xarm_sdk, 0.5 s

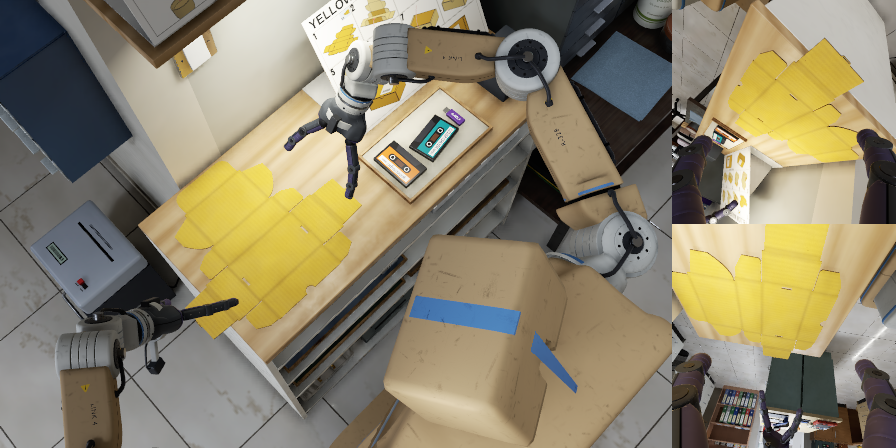R 511 -133 211, 3 56 -83, -99 -9 -9, 126, tips 0 -74 146, 0 74 147. L 492 195 160, 9 -62 -78, 72 58 -38, 126, tips 0 74 146, 0 -74 147. Base. Camera -8 224 1347, 33 -24 -91, -69 -72 -6
right.set_servo_cartesian([511.4, -133.3, 210.5, -173.5, 33.4, -81.2])
right.set_gripper_position(850)
right.move_thumb(0.0, -74.5, 146.1)
right.move_index(0.0, 73.7, 146.7)
left.set_servo_cartesian([492.3, 195.3, 160.5, -154.3, 29.8, 142.0])
left.set_gripper_position(850)
left.move_thumb(0.0, 74.5, 146.1)
left.move_index(0.0, -74.0, 146.6)
base.move(0.0, 0.0, 0.0)

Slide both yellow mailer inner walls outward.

right.set_servo_cartesian([494.0, -190.4, 159.4, -184.6, 24.4, -100.9])
right.move_thumb(0.0, -74.4, 146.1)
right.move_index(0.0, 73.6, 146.8)
left.set_servo_cartesian([492.2, 195.1, 160.2, -154.2, 29.8, 142.0])
left.move_thumb(0.0, 74.6, 146.0)
left.move_index(0.0, -74.1, 146.5)
base.move(0.0, 0.2, 0.0)
